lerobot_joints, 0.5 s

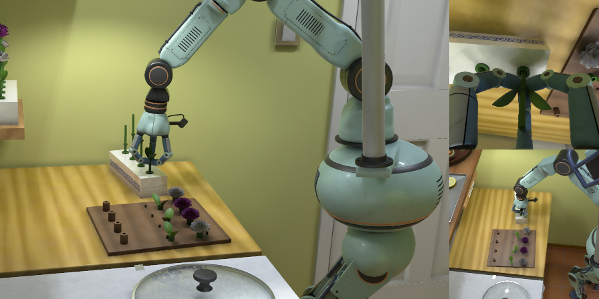R joints -21 40 95 -3 34 -89, 497 207 83, 6 4 -100, -38 93 1, 9, tips 0 -14 131, 9 7 130, -9 6 129. Torso joints 285. Base. Camera -255 1771 661, 31 -90 -29, -94 -34 6
{"j1.pos": -21.4, "j2.pos": 39.8, "j3.pos": 95.2, "j4.pos": -3.1, "j5.pos": 34.4, "j6.pos": -88.5, "grip.pos": 6, "thumb_x.pos": 0.0, "thumb_y.pos": -14.2, "thumb_z.pos": 130.6, "index_x.pos": 9.5, "index_y.pos": 6.8, "index_z.pos": 130.1, "middle_x.pos": -9.3, "middle_y.pos": 6.4, "middle_z.pos": 129.1, "t1.pos": 285.3, "forward.pos": 0.0, "left.pos": 0.0, "turn_left.pos": 0.0}

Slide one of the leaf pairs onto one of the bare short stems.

{"j1.pos": -21.4, "j2.pos": 39.9, "j3.pos": 95.2, "j4.pos": -3.0, "j5.pos": 34.2, "j6.pos": -88.6, "grip.pos": 32, "thumb_x.pos": 0.0, "thumb_y.pos": -28.5, "thumb_z.pos": 132.7, "index_x.pos": 24.8, "index_y.pos": 14.6, "index_z.pos": 132.1, "middle_x.pos": -30.7, "middle_y.pos": 18.2, "middle_z.pos": 132.3, "t1.pos": 285.4, "forward.pos": -0.1, "left.pos": 0.1, "turn_left.pos": 0.0}
